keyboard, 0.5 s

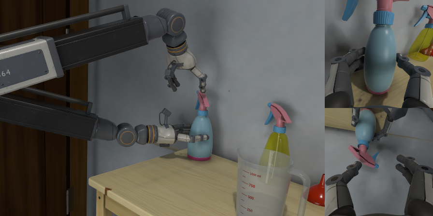R 94 169 1106, 31 81 50, -86 1 51, 79, tips 0 -49 145, 12 48 147, -12 48 147. L 140 320 1099, 97 0 25, 25 -1 -97, 62, tips 0 44 145, 12 -34 146, -12 -37 146. Camera 404, 1 21 98, 100 -6 0

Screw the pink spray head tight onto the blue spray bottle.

R> d32 f10 s44 k2 q7 j1 L> x15
